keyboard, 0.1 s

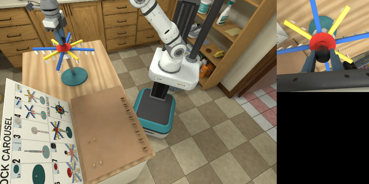R -343 454 646, 1 100 0, 3 0 100, 31. Base. Camera 1605, 7 80 60, 100 -9 0

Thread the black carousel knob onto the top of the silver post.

> a1 f4 x30
